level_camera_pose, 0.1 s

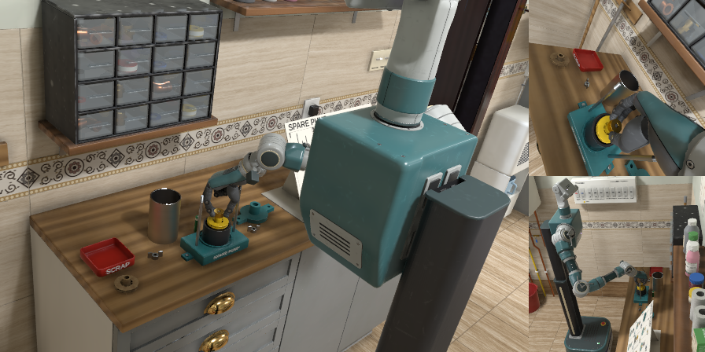R -2 756 1194, 0 100 1, -98 0 22, 18, tips 12 29 124, 24 61 125, 6 63 125, -10 43 55, -22 42 50. Base. Camera 1721, 7 47 88, 99 -15 0
R500689549500600501402500522018t500500500i500500500m500500500r500500500l500500500 B500500500

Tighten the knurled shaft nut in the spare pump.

R499689549500600501404500527003t510524492i497489496m500488495r500499500l501500501
